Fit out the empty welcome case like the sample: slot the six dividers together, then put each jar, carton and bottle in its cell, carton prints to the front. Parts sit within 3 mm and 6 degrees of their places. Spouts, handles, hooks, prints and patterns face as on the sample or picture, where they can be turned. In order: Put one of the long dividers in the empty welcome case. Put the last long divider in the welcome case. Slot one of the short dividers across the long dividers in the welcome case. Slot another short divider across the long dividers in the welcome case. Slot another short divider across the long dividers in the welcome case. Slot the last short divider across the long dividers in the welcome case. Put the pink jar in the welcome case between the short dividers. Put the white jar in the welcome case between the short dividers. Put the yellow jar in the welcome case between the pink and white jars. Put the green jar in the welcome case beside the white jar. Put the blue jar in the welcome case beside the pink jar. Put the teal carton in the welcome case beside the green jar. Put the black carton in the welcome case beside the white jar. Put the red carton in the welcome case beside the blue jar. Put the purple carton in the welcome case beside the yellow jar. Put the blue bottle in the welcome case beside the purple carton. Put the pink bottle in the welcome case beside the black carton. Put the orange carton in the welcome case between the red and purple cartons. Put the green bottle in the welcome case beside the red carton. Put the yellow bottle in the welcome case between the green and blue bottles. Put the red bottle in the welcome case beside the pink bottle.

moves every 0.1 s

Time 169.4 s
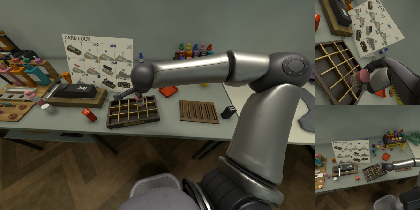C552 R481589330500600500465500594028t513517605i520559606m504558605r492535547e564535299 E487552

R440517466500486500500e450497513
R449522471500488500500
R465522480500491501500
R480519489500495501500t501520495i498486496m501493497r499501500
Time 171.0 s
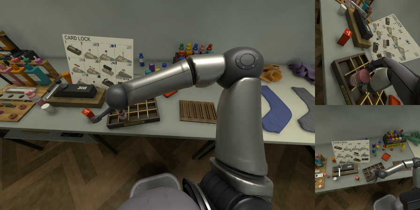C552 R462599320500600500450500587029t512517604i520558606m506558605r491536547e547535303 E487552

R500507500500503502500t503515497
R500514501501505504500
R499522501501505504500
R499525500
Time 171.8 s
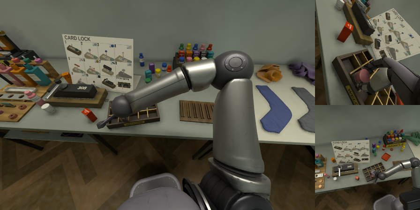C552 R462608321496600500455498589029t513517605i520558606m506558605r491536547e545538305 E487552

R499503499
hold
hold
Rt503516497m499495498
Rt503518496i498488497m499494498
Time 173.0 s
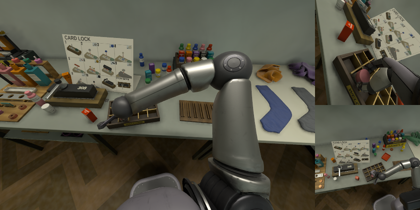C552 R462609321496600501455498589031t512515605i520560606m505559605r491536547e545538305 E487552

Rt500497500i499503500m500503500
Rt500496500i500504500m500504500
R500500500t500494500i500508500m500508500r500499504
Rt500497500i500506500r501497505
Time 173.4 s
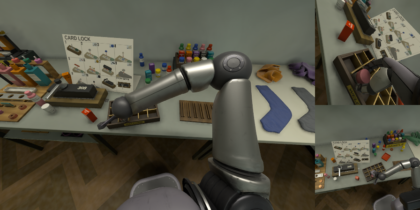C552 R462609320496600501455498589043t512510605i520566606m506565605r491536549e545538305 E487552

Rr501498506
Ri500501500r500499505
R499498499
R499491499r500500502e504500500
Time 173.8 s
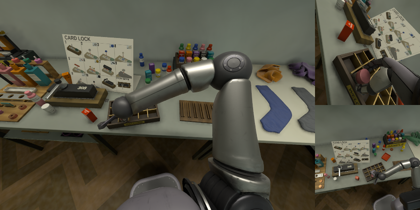C552 R462609321496600500455498589045t512510604i520568606m506568605r491534554e545538305 E487552

R497482498
R487472495501496497500
R475465492503492494500
R459465486505488491500
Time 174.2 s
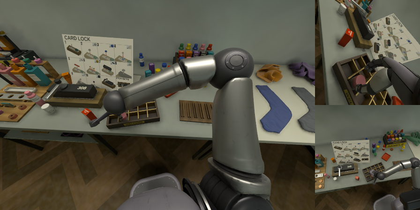C552 R458601319499600502451498587045t512510604i520568606m506568605r492534555e543536304 E487552

R448467482507485489500e451487488
R442471480508482488500
R440473479508481488500
R444476480508483489500
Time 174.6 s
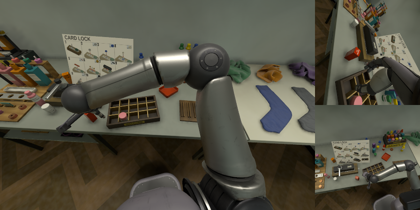C552 R441592314511599511435499576045t512510604i520568606m506568605r492534555e528532300 E487552

R451479481507485491500
R463485486506489494500e466501487
R475489490504492496500e478503492
hold
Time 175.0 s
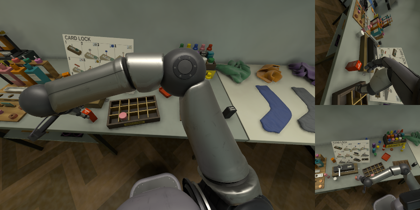C552 R429587310516597519426499568045t512510604i520568606m506568605r492534555e515532295 E487552

hold
R498499499501499500500
hold
hold
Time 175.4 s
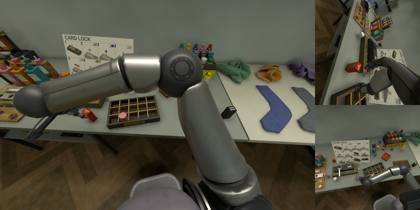C552 R428587310516597520426499567045t512510604i520568606m506568605r492534555e514532295 E487552

hold
B501501501
B505506505
B512516514
B520529525
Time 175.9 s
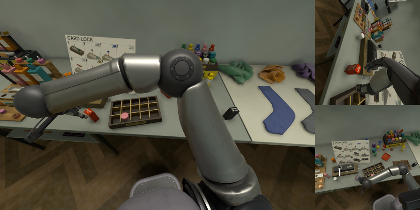C552 R428586310516597520425498567045t512510604i520568606m506568605r492534555e512532295 E487552

B527539534
B532546541
B534550544
B534551544
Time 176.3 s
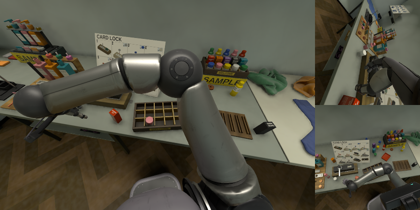C552 R428587310516597520426499567045t512510604i520568606m506568605r492534555e513532294 E487552

B533548542
B529541537
B523532530
B515522520
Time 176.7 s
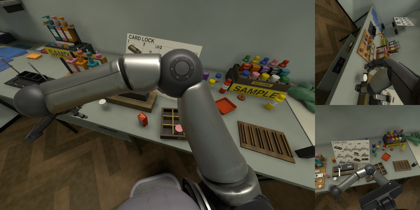C552 R429587310517597520426499567045t512510604i520568606m506568605r492534555e512532295 E487552

B507511510
hold
hold
hold
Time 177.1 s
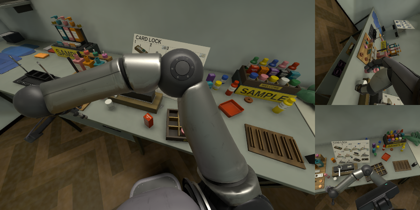C552 R428586310516597520426499567045t512510604i520568606m506568605r492534555e513532295 E487552

hold
hold
hold
hold
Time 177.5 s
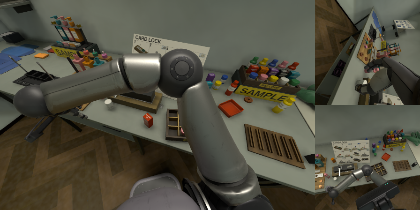C552 R428587310516597520426499567045t512510604i520568606m506568605r492534555e514532295 E487552

R503497510502497498500i500501500m500501500
R505495521504493496500
R509492537508488494500
R513490549510483492500e517506513
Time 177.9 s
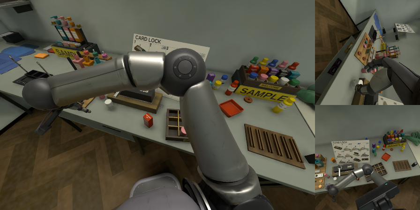C552 R430585317518595526420499560046t512510604i520569606m506569605r492534555e515532296 E487552

R515488557512481491500e521508515
R516492560513480491500e521510516
R516507557513481492500e519514517
R514525549512483494500e516518517
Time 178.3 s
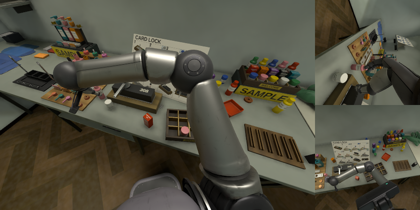C552 R435584336520588542409500542046t512510604i520569606m506569605r492534555e521535300 E487552

R510542534509489496500e509521516
R505550519
R502544507502497499500
R500532501
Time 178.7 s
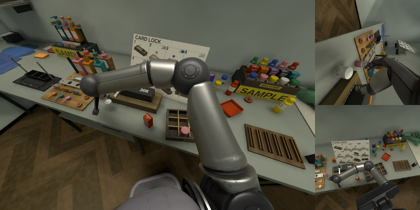C552 R437597343519585549407500536046t512510604i520569606m506569605r492534555e523541305 E487552

R500518499
hold
hold
hold
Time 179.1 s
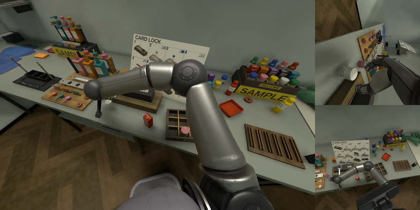C552 R437601343518585549406500535046t512510604i520569606m506569605r492534555e523543305 E487552

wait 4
R500499499
hold
hold
R500507499
R500515499
R500521499
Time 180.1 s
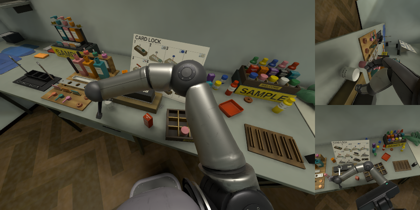C552 R437604343518585549406500535046t512510604i520569606m506569605r492534555e522543306 E487552

R500522499501500500500
R500519499
R500515499
R500510499
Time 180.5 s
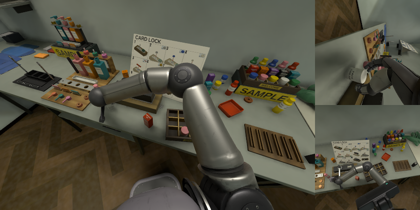C552 R437610343518585549406500535046t512510604i520569606m506569605r492534555e521546306 E487552

R500505499
Re501504502
hold
hold
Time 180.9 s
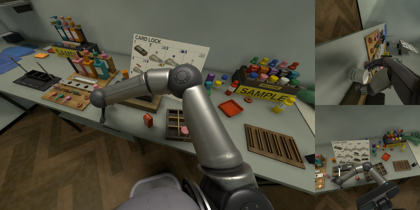C552 R437611343518585549406500535046t512510604i520569606m506569605r492534555e521547307 E487552

hold
Rt500504500i500496500m500496500
Rt500505500i500495500m500495500
Rt500505500m500495500
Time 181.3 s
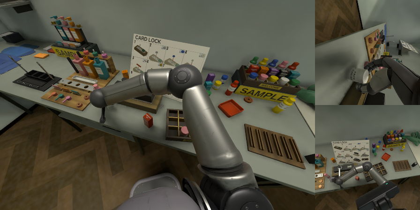C552 R437611343518585549406500535039t512513605i520565606m506565605r492534555e521547307 E487552

Rt500504500i500494500m500495500
Rt500504500i500494500m500495500
Rt500504500i500494500m500495500
Rt500499500i500499500m500495500
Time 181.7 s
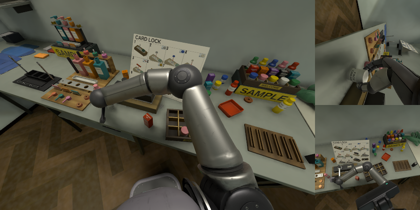C552 R437611343518585549406500535032t512516605i520560606m506560605r492534555e521547307 E487552

Rm500495500
Rt501508499i500495499m500498499
Rt502517497i499491498m500496498r500500498
R500498499t501514498i500493499m500498499
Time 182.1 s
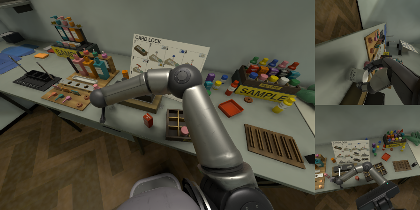C552 R437611343518585549406500535030t512517605i520559606m506559605r492534554e521547307 E487552

R500490499t501514497i499492498m499496498r500500497
R500479499t501515497m499495498
R500462499r500500498
R500447499r500500498e508480492
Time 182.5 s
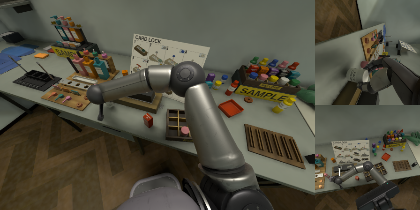C552 R437604343518585549406500535029t512517605i520559606m505559605r492534551e522544306 E487552

R500434499i499491498r500500498e509477490
R502427498e510476489
R508426496500497500500t502516496m500494498r500501498e516475489
R517428492500494500500t502518495i499489497m500493498e525477491
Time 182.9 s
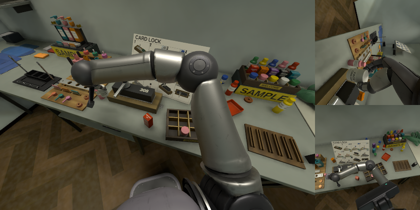C552 R438582342518585550406500534029t512517604i520559606m505559605r492534549e526537303 E487552

R533440487500488500500t502520495i499488497m500492498r500501498e545481495
R549455481500483500500e563488498
R561476477500479500500r500501499e579499500
R568493475500476500500e586511499
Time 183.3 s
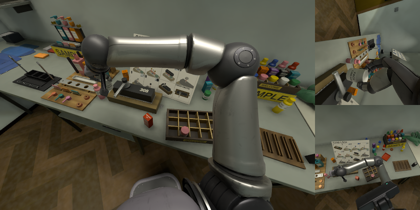C552 R452568337508585552401499517028t512517604i520559606m505558605r492536547e542532302 E487552

R571506473500475499500e588522496
R572513473500475499500e587531491
R572516473500475499500e584538485
R572517473499475500500e580543478
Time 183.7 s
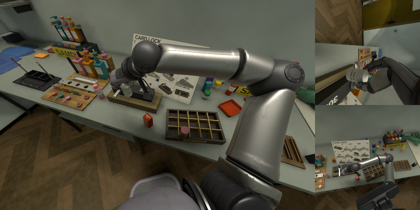C552 R474572329494585553401500490028t512517604i520559606m505558605r492536547e569540300 E487552

R572518473499474500500e575548471
R572518473499474500500
R572518473500474499500
R571517473500475499500
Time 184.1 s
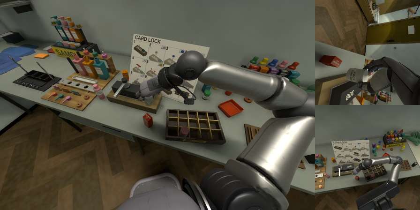C552 R497577321480585549407500463028t512517604i520559606m505558605r492536547e591555289 E487552

R571517473499475499500
R571517474499474499500
R571517474499474500500
R571517474499474500500
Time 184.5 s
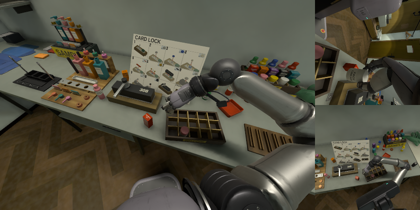C552 R519582313468585543420500440028t512517604i520559606m505558605r492536547e605567273 E487552

R571517474499474500500
R571517475499474500500
R571518475499474499500
R569521476499475499500
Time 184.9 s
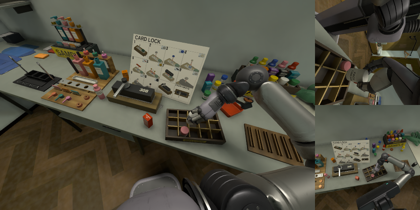C552 R538587306459585534437500422028t512517604i520559606m505558605r492536547e610575258 E487552

R562525478499477499500
R553528481499481499500
R535527487499487499500
R520522493
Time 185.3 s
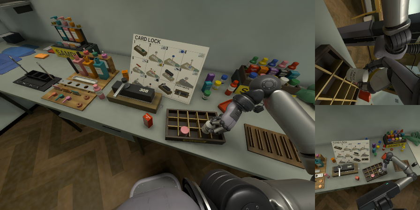C552 R556595300452585524456500410028t512517604i520559606m505558605r492536547e610580248 E487552

R508514497
R502508499t502517496i498489497m500494498
Rt502513497i498491498m500495498r500501499
R499501500
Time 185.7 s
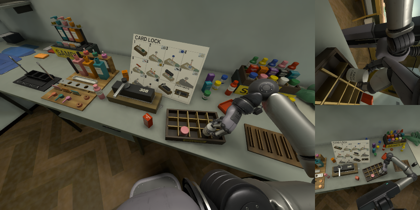C552 R557598299452585523457500409029t512517604i520559606m505558605r492536547e610581247 E487552

Rt502514497
hold
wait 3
R498499501
hold
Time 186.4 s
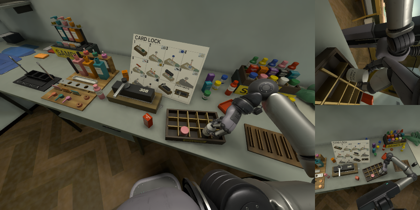C552 R557598299452585522457500410029t513517604i520559606m505558605r492537546e610581247 E487552

hold
hold
R499500500
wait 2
R499507500498499499500t500514497m501496499
R499515500497499498500e500497501
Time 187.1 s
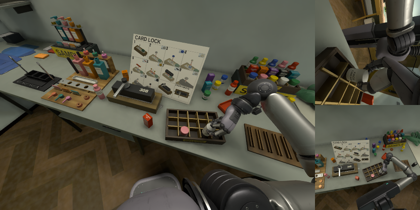C552 R557599299453585522458499409029t512517604i520559606m506558605r492537546e610581247 E487552

R499522500e500497499
R499525500e500497497
R499521499
R499515499500500499500
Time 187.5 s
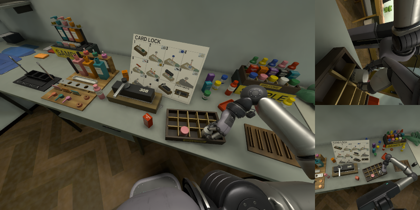C552 R557607299454586520458498409029t512517604i520559606m506559605r492537546e610580246 E487552

R499509500
R499505500
R499503500
hold
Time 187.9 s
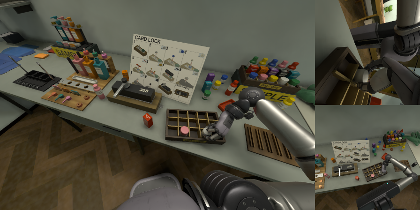C552 R557608299454587520458499409029t512517604i520559606m506559605r492537546e610580246 E487552

hold
hold
R499500500t502511498i499493498
Rt501504500i500498500m500499500
Rt500499500i500501500m500501500
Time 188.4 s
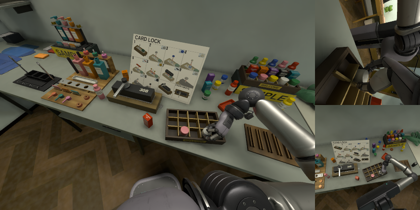C552 R557609299454587520458499409031t512516605i520560606m506559605r492537546e610580246 E487552

Rt500498500i500502500m500502500
Rt500497500i500503500m500504500
Rt500496500i500504500m500505500
Rt500495500i500507500m500507500r500499504
